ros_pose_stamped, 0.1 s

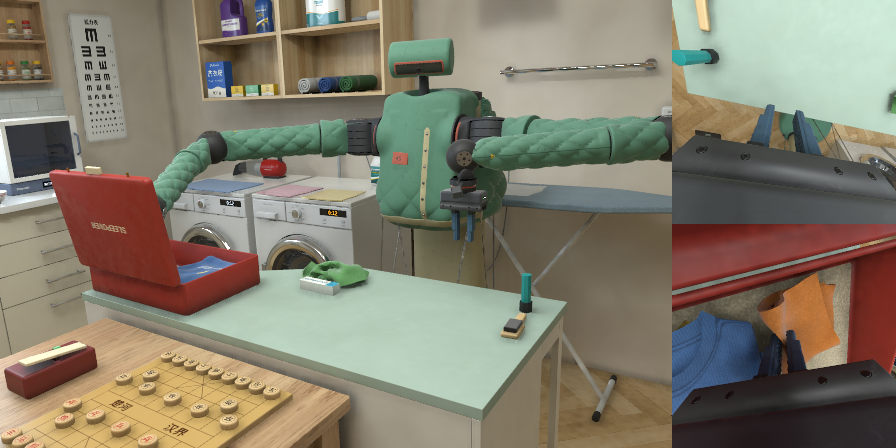R 888 -498 856, -1 -32 -95, 0 -95 32, 9. L 494 328 965, 1 1 -100, 0 -100 -1, 27. Base. Camera 1869 917 1375, -79 -57 -24, -58 82 -5
right_pose: {position: {x: 0.8879, y: -0.4978, z: 0.8557}, orientation: {x: 0.986, y: 0.000, z: -0.004, w: 0.164}}
right_gripper: {position: 0.0092}
left_pose: {position: {x: 0.4940, y: 0.3277, z: 0.9646}, orientation: {x: -1.000, y: 0.001, z: -0.004, w: 0.004}}
left_gripper: {position: 0.0271}
base: {forward: 0.0000, left: 0.0000, turn_left: 0.000}

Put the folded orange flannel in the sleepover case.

right_pose: {position: {x: 0.8882, y: -0.4906, z: 0.8506}, orientation: {x: 0.987, y: -0.001, z: 0.000, w: 0.160}}
right_gripper: {position: 0.0060}
left_pose: {position: {x: 0.4939, y: 0.3277, z: 0.9645}, orientation: {x: -1.000, y: 0.001, z: -0.004, w: 0.003}}
